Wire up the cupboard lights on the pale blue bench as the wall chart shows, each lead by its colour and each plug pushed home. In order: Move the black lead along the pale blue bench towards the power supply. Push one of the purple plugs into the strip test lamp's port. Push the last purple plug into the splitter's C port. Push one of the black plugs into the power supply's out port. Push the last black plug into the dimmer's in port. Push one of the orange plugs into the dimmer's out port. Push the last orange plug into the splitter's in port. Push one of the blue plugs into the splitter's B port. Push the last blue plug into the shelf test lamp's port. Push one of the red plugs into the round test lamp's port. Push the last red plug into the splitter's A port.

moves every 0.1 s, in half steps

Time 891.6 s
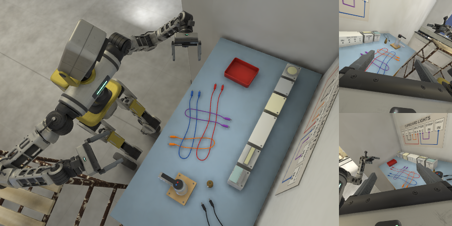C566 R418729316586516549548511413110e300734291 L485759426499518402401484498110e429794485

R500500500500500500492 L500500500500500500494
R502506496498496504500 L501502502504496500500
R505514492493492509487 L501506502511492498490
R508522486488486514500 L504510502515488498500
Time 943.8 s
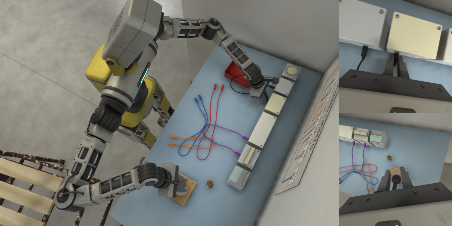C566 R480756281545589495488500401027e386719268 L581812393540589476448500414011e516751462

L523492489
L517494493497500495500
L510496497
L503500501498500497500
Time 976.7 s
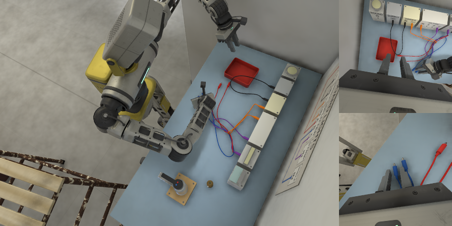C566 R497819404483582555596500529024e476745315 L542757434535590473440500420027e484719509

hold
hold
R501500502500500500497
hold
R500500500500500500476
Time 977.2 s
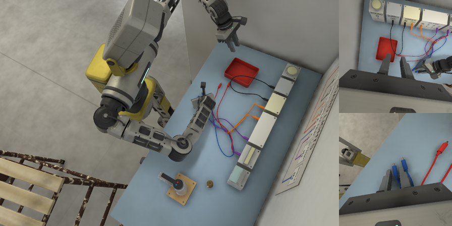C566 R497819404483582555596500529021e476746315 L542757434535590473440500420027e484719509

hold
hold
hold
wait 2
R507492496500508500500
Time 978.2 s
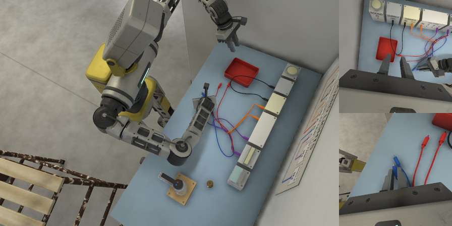C566 R503814400496582557600499508011e476740310 L542757434535590473440500420027e484719509

R532480476500538500500e501462478
R531486477500538500500
R530490476500538500500
R530492476500538500500
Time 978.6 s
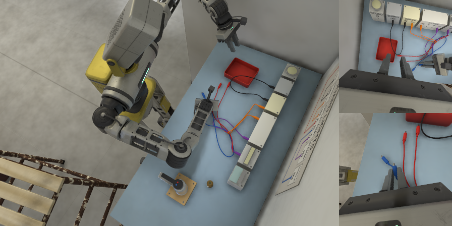C566 R509811395512582556598499480011e476733306 L542757434535590473440500420027e484719509

R530492476500538500500
R530494476500538500500
R530494476500540500500
R530494476501540502500
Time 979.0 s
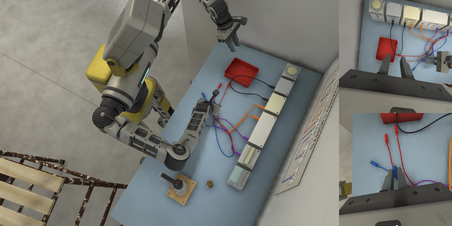C566 R515810390528582551588499453011e475731304 L542757434535590473440500420027e484719509

R530494476500540500500
R529494474500538500500
R529494474500538500500
R530494473500538500500
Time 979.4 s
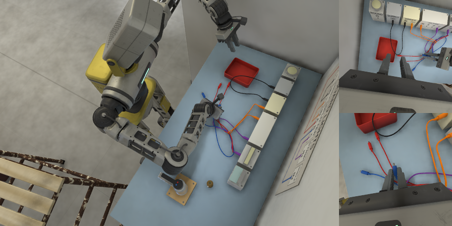C566 R522808384540582541572499431011e472736301 L542757434535590473440500420027e484719509

R529494474500538500500
R528494472500540500500e496514500
R526494473500540500500e498512504
R528494472500538500500e501508506
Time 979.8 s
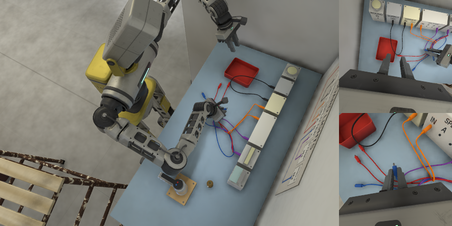C566 R528807379550582528549500413011e471739301 L542757434535590473440500420027e484719509

R528494472500538500500
R526494473500538500500
R524494474500538500500
R526494473500538500500
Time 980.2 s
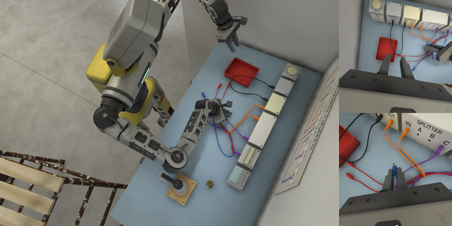C566 R533806373556582513523500403011e472742302 L542757434535590473440500420027e484719509

R526494473499538498500
R525494471499538498500
R525492471500538500500
R525494471498538501500
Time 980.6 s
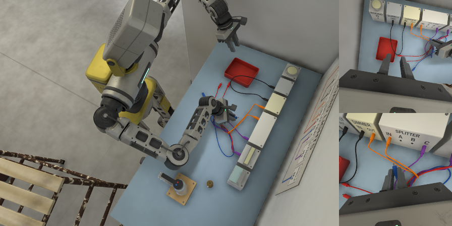C566 R539804366558582497495500400011e473744306 L542757434535590473440500420027e484719509

R523496472500538500500
R525498471500538500500e511498523
R527500470500538500500
R530504468500538500500
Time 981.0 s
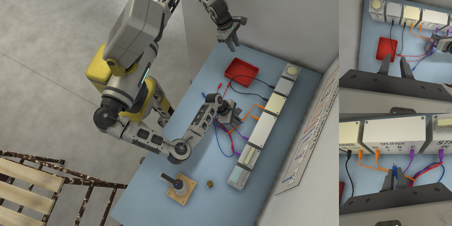C566 R544804360554582481467500406011e475744311 L542757434535590473440500420027e484719509

R529510471500536500500
R527512475500530500500
R521510481499522498500
R512506488
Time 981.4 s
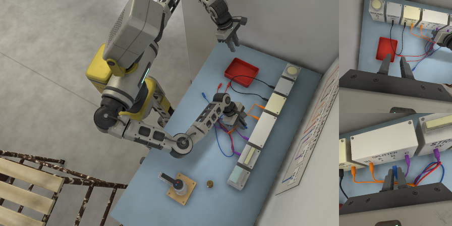C566 R549806355549582470449500414011e477746317 L542757434535590473440500420027e484719509

R502502496500502500500
hold
hold
R510500494
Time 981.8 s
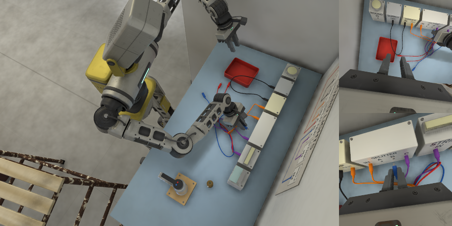C566 R550807355549582470449500414011e477746318 L542757434535590473440500420027e484719509

R519504489
R516512491503502501500
R507520496
R503524498500500500500
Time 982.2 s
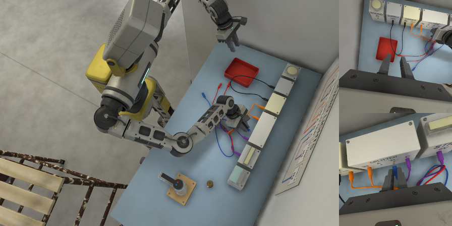C566 R552810353548582471448500415011e477747319 L542757434535590473440500420027e484719509

R503522498
R503514498
R503506498
R509500495
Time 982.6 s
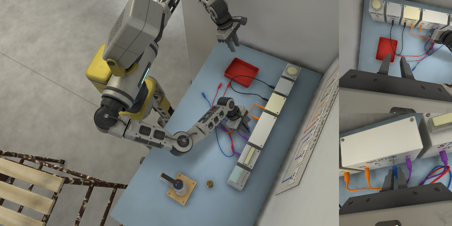C566 R553812353549582470448500415011e477748320 L542757434535590473440500420027e484719509

R512498493
R517496490499500498500
R521494488498500497500
R524492486497500495500
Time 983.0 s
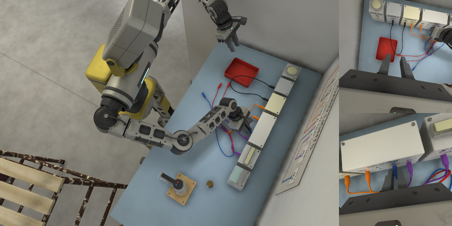C566 R556812351548582470448500415011e477748321 L542757434536590473440500420027e484719509

R526490485
R523490484498500492500
R521490485
R514492489496498493500
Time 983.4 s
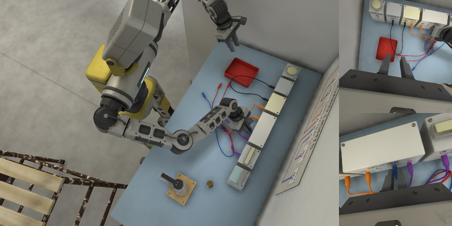C566 R556812351548583471448500415011e477748322 L542757435536589473440500420027e484719509

R508496493497498495500
R502498499498500497500
R497500502499500498500
R497500502500500500500
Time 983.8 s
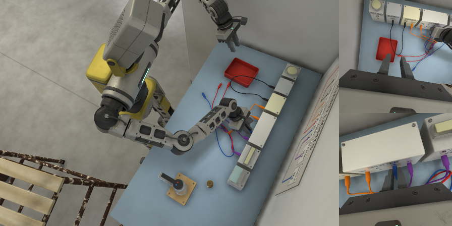C566 R556812351549582470448500414011e477748321 L543757434535590473440500420027e484719509

hold
hold
R497500502500500500516 L500500500
hold
hold
